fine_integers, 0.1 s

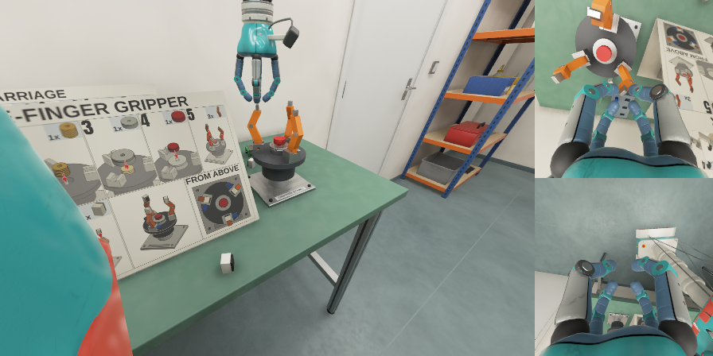R 398 -325 322, 0 -1 -100, -67 75 0, 33, tips 0 -23 123, 23 0 123, 0 23 123, -23 0 123. L 449 393 250, 0 4 -100, -73 -68 -3, 23, tips 0 18 123, 18 0 123, 0 -18 123, -18 0 123. Base. Head 44 33. Camera 140 62 319, 60 58 -55, 70 -72 0
39803,-32481,32219,11169,-29327,64,3260,0,-2294,12336,2310,0,12314,0,2306,12331,-2277,0,12311,44879,39304,25035,-28496,12317,319,2258,0,1775,12290,1784,0,12288,0,-1823,12311,-1802,0,12326,0,0,0,7692,5761

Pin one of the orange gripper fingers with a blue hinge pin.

39794,-32481,32218,11166,-29320,60,3267,0,-2236,12322,2277,0,12308,0,2316,12326,-2284,0,12307,44902,39378,28050,-28494,12309,342,2331,0,1829,12291,1851,0,12289,0,-1836,12308,-1806,0,12333,0,1,-2,7688,5761
